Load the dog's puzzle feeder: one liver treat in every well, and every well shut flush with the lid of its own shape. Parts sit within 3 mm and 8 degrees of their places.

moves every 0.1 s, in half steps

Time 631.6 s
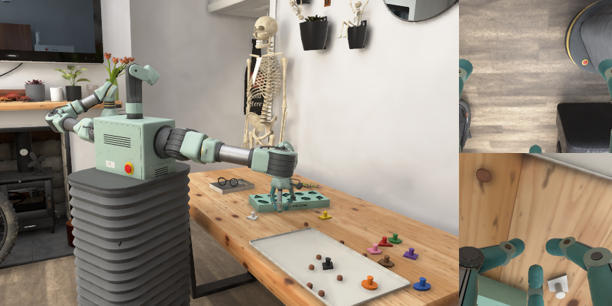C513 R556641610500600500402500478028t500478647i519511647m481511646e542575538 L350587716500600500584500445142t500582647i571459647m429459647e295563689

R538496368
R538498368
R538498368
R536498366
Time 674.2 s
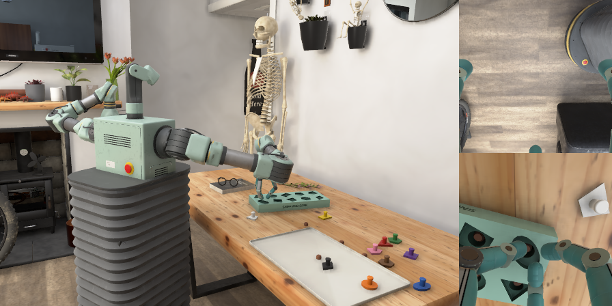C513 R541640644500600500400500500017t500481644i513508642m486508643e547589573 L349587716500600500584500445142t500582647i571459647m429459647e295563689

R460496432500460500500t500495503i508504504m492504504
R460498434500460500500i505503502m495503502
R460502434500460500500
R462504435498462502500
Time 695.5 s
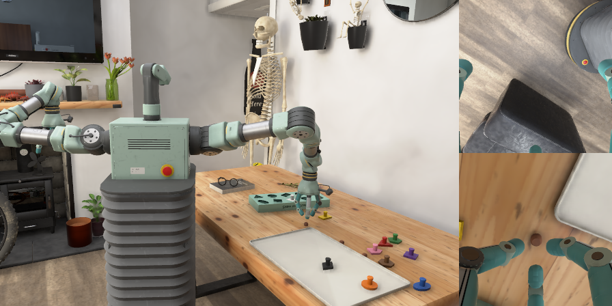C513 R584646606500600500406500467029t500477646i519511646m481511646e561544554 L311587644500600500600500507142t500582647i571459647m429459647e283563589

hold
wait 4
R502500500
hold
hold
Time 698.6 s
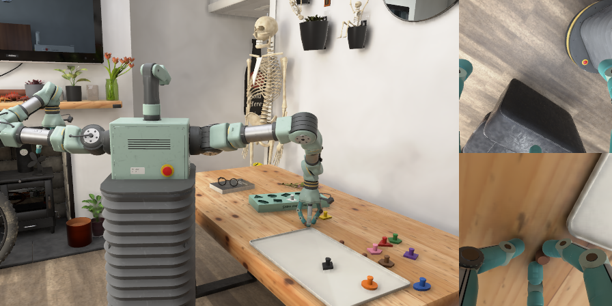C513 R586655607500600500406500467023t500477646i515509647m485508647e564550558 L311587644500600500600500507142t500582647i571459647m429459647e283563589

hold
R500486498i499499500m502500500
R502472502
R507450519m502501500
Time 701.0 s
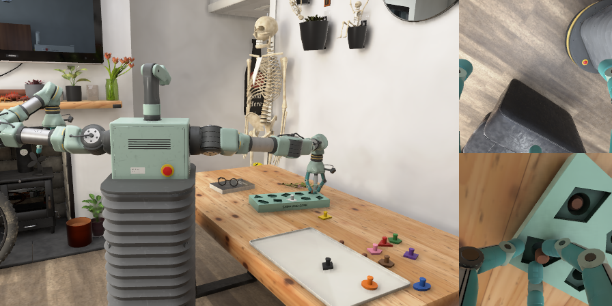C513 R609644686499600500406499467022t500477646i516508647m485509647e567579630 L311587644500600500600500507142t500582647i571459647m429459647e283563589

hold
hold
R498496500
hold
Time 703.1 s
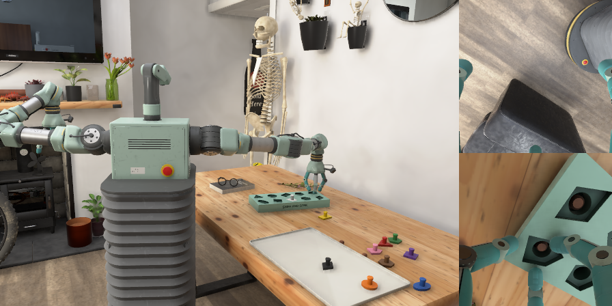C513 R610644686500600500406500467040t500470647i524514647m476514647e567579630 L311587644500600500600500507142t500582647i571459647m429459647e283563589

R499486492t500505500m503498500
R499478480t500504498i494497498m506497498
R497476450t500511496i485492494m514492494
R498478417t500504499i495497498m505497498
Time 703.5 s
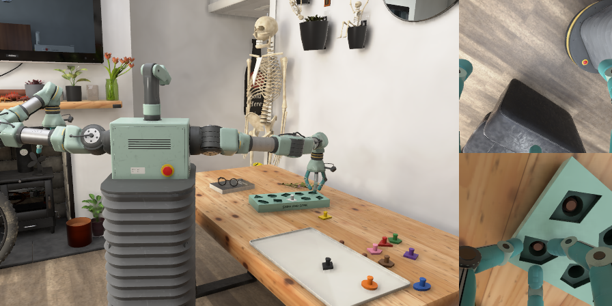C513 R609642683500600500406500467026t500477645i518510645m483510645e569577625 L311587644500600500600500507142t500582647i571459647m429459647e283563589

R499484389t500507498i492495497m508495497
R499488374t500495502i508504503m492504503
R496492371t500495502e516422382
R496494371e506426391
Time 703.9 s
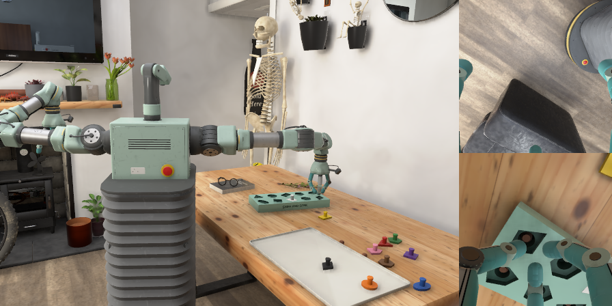C513 R610640662501600500406500467025t500478646i517510645m483510645e574566603 L311587643500600500600500507142t500582647i571459647m429459647e283563589

R496496371e499438399
R498500370m499501501
R499500374
R498502385
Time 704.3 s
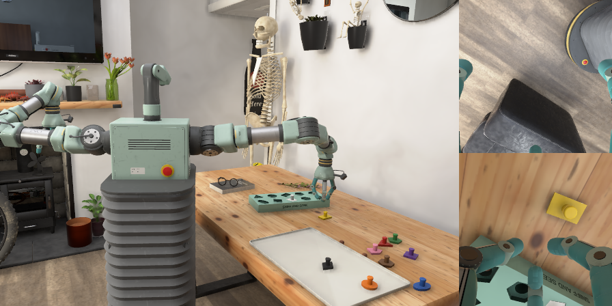C513 R609640640500600500406500467032t500476646i521512646m479512647e573555586 L311587644500600500600500507142t500582647i571459647m429459647e283563589

R499506411
R498508441500500500500
R497506472
R500502488
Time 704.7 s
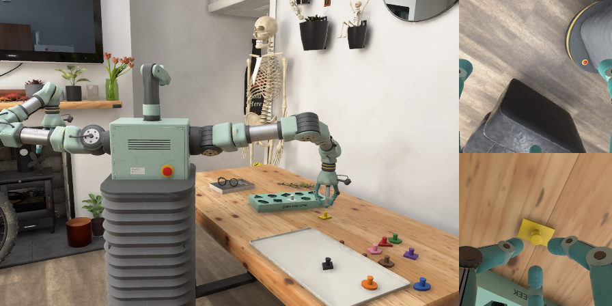C513 R609642628500600500406500467032t500476646i521512646m479512647e571551577 L311587643500600500600500507142t500582647i571459647m429459647e283563589

hold
hold
hold
R500506498
R500518498
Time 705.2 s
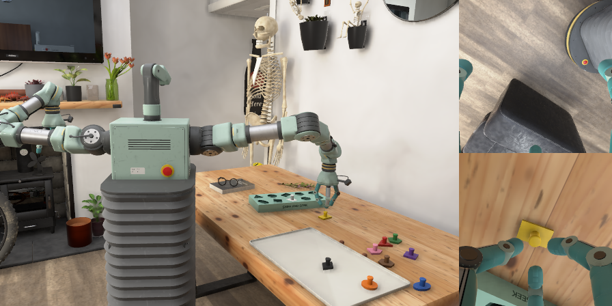C513 R609642627500600500406500467032t500476646i521512646m479512647e571551577 L311587644500600500600500507142t500582647i571459647m429459647e283563589

R500538500
R500550500
R498546500
R498532498
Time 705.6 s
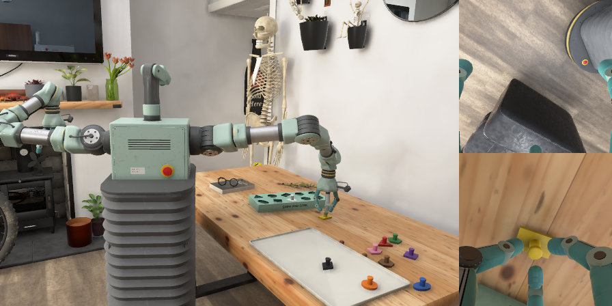C513 R609649628500600500406500467032t500476646i521512646m479512647e572554580 L311587644500600500600500507142t500582647i571459647m429459647e283563589

R500516498
hold
hold
hold
R498498498500498500500t500504500i497499500m504498500
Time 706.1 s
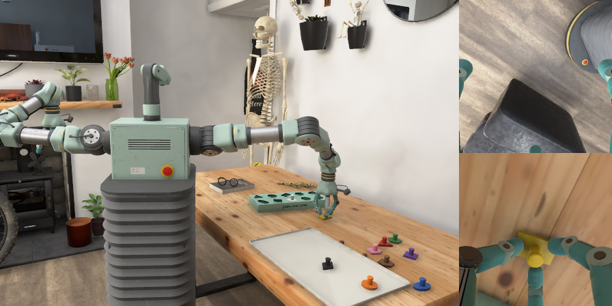C513 R609652628500600500406500467032t500476646i521512646m479512647e572555581 L311587644500600500600500507142t500582647i571459647m429459647e283563589

Rt500505500i497498500m505497500
R500498498500496500500i497498500e499504496
R500496498500498500500t500505500i497498500m505497500e502508498
Rt500505500i496498500m505497500
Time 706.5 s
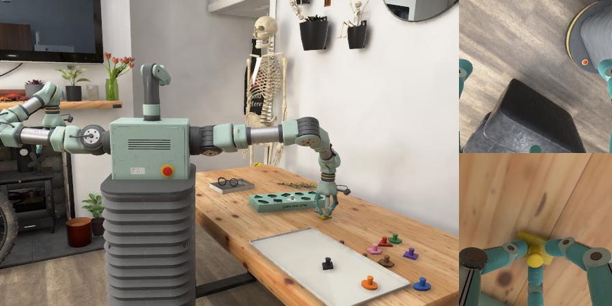C513 R609652628500600500406500465023t500481646i518510646m484509647e572556580 L311587644500600500600500507142t500582647i571459647m429459647e283563589

R500494498t500505500m505497500
R500484498500502500500t500505500i496498500m505497499
R498466500500504500500t500505500i496498500m505497499
R490438510500500500500t500501500i496498500m501499500
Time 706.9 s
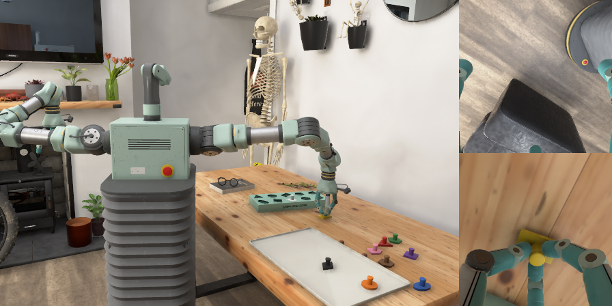C513 R609650628500600500406500466013t500487647i514508647m489507647e572555580 L311587644500600500600500507142t500582647i571459647m429459647e283563589

R479416522500492500500t500506497i493496496m508495496
R462412547500484500500t500517490i479488486m522487484
R445422568500480500500t500526483i470483475m532482473
R430446587500480500500t500522486i474485480m527485478
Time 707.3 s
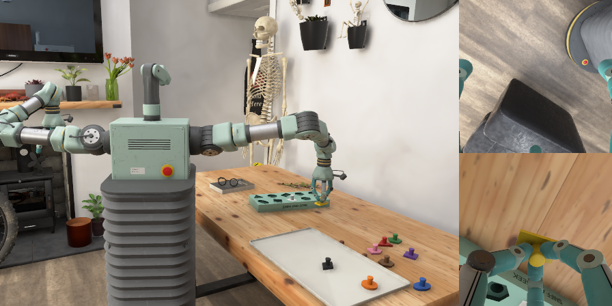C513 R603636635500600500409500460008t500489646i512507645m490505646e571549579 L311587643500600500600500507142t500582647i571459647m429459647e283563589

R425464596500480500500t500523485i472484478m529483476e507508541
R422480601500480500500e511524553
R422488601500478500500e513536561
R420496601500478500500
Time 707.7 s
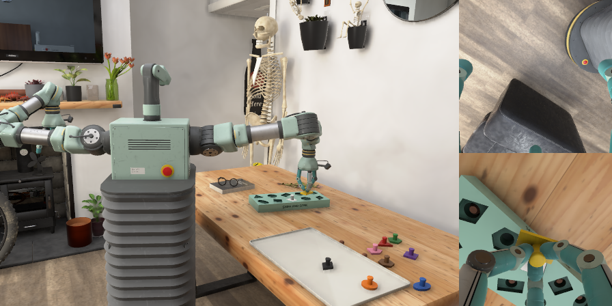C513 R592632650500600500414500450008t500489645i512507645m491505646e573552588 L311587644500600500600500507142t500582647i571459647m429459647e283563589

R422502599502478502500
R423508597502480502500
R430510587500484500500
R447514566500488500500
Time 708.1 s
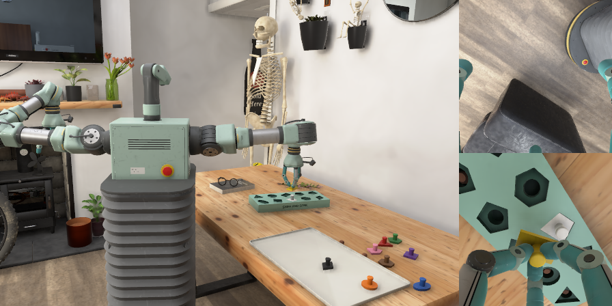C513 R577633670500600500422500438008t500489645i512508645m490503645e574562601 L311587644500600500600500507142t500582647i571459647m429459647e283563589

R466516540i472482478m530487477
R485512519
Rt500523485i473480476m531488475
Ri472479476m532487475
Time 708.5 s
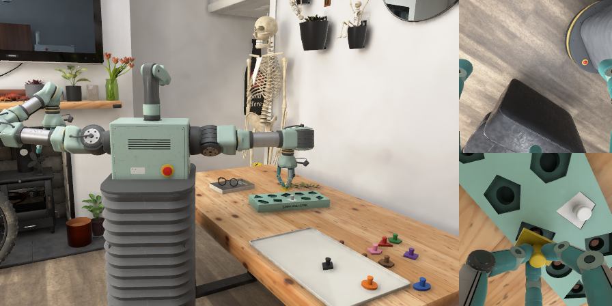C513 R572635676500600500423500436008t500489645i511509645m490503645e574567606 L311587644500600500600500507142t500582647i571459647m429459647e283563589

Rt500524484i472479475m533487474
Ri471478474m533487473
R500500498502498500500t500525483i470478473m534487472
R500508498502492500500i470477472m534487471
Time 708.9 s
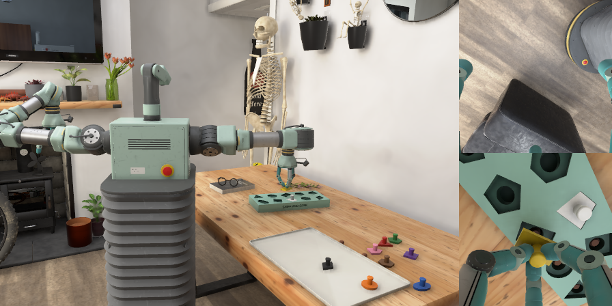C513 R572636676500600500423500436007t500489645i511509645m490503645e574567606 L311587644500600500600500507142t500582647i571459647m429459647e283563589

R498516498500486500500m535487471
R498526500500482500500
R498532500500482500500
R498530500
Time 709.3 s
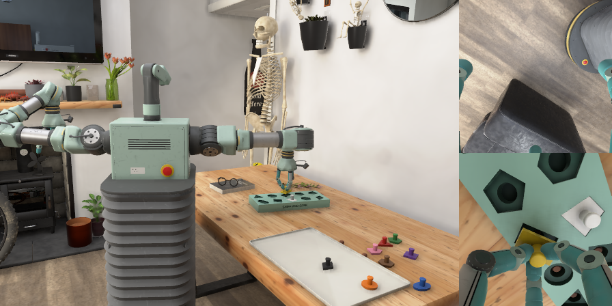C513 R572640676500600500430500429007t500489645i512508645m491503645e574568607 L311587644500600500600500507142t500582647i571459647m429459647e283563589

R500522498500494500500
R500514498
R500510498i470476471m535488471
hold
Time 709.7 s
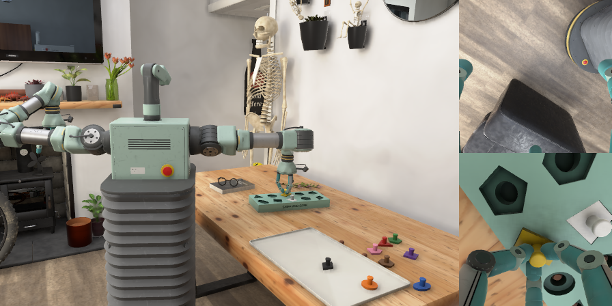C513 R572644676500600500432500427007t500489645i512508645m491503645e574569608 L311587644500600500600500507142t500582647i571459647m429459647e283563589

R499502496
hold
Ri470476471m535489472
hold
Rt500520488i476480480m527488480
Rt500507497i491492495m511497495
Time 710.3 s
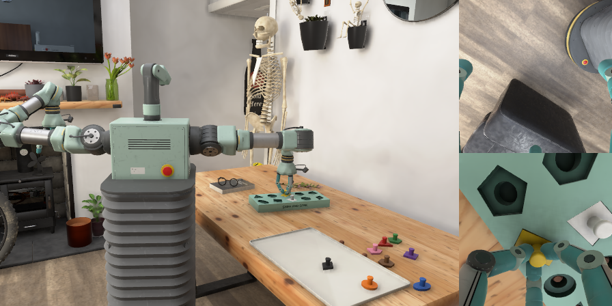C513 R572644676500600500432500427007t500489645i512508645m491503645e574569608 L311587644500600500600500507142t500582647i571459647m429459647e283563589

R500500498t500499500i501500500m499500500
Rt500498500i502501500m499501500
R498498498t500498499i503501499m498502499
Rt500497499i503502499m497503499
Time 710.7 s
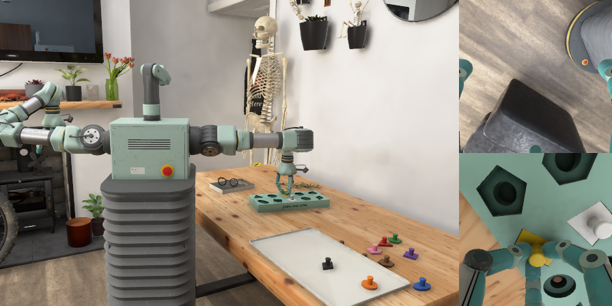C513 R572644676500600500432500427013t500486646i514510646m488503646e574569608 L311587644500600500600500507142t500582647i571459647m429459647e283563589

R500496498t500491500i508504500m490508500
Rt500490501i507503501m492507501
R500494498t500493501i504501501
R500486498
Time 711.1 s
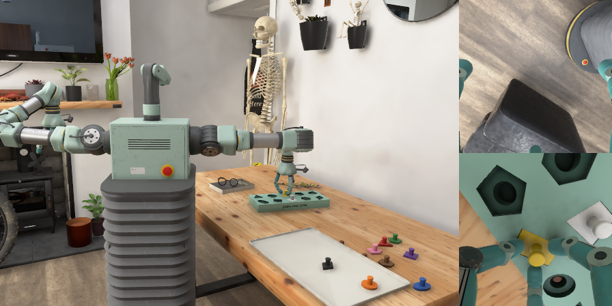C513 R572644676500600500432500427030t500477646i520512646m481510646e574569608 L311587644500600500600500507142t500582647i571459647m429459647e283563589

R500472498m499501501
R500446498500504500500
R500422498500510500500
R500406498500516500500
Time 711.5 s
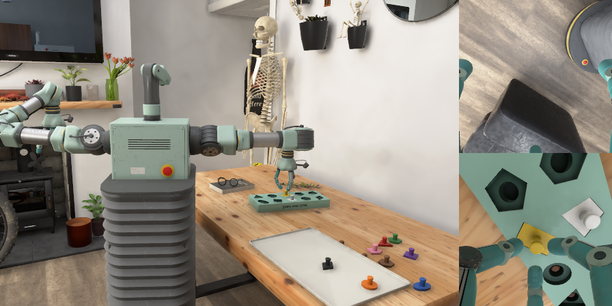C513 R572639676500600500431500428032t500476646i521512646m479511647e574567606 L311587644500600500600500507142t500582647i571459647m429459647e283563589

R500404498500518500500
R500422498500514500500
R500446498500508500500
R500472498
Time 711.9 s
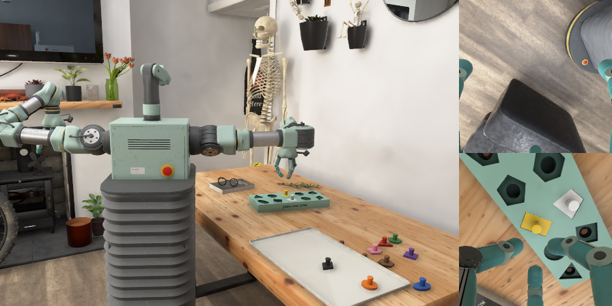C513 R572622676500600500424500435032t500476646i521512646m479512647e574565606 L311587644500600500600500507142t500582647i571459647m429459647e283563589

R500488498500502500500
hold
hold
hold
B496498497
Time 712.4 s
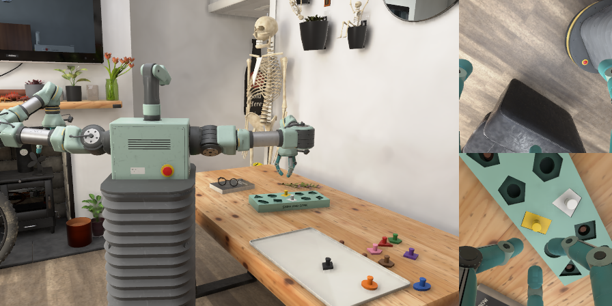C513 R572621676500600500423500436032t500476646i521512646m479512647e574565606 L311587644500600500600500507142t500582647i571459647m429459647e283563589

B485494487
B470489473
B457485462
B451482458
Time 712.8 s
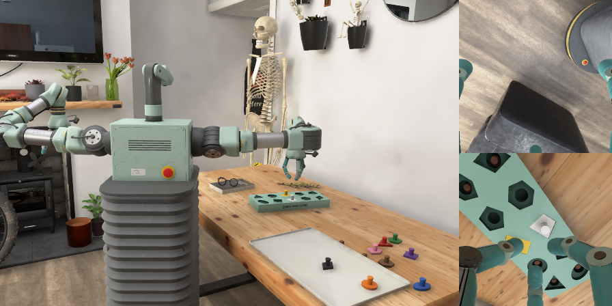C513 R582621657501600500419500441032t500476646i521512646m479512647e580564585 L319588643500600500600500500142t500582647i571459647m429459647e289563588

B452482459
B461486466
B477492479
B489495490
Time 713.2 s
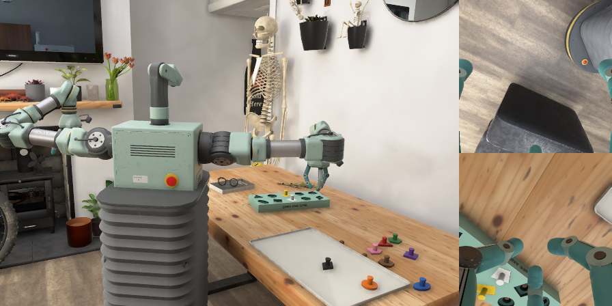C513 R596621625500600501414500449032t500476646i521512646m479512647e586565556 L333586634499600500600501491142t500582647i571459647m429459647e297563586

B487492487
B475485475
B462479463
B454475457
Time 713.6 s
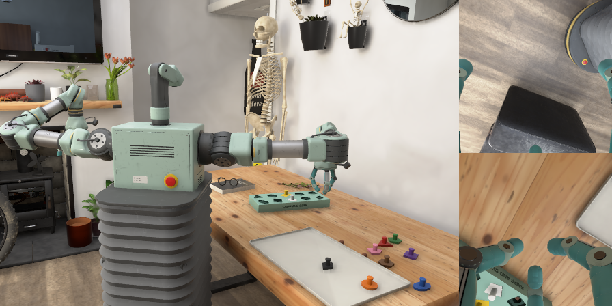C513 R601621613501600499412500453032t500476646i521512646m479512647e590565536 L338589637500600498599499486142t500582647i571459647m429459647e303563586

B454475458
B462479465
B477486478
hold
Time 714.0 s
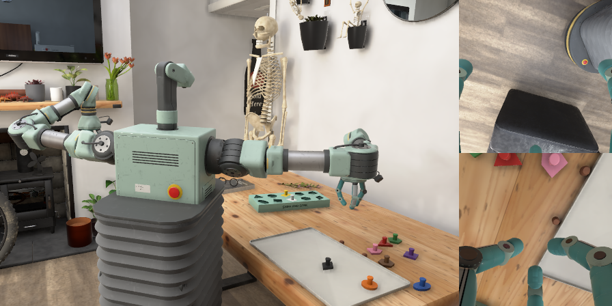C513 R616621570500600501407500464032t500476646i521512646m479512647e594565505 L358586623500600501597501474142t500582647i571459647m429459647e314563583

hold
hold
hold
hold
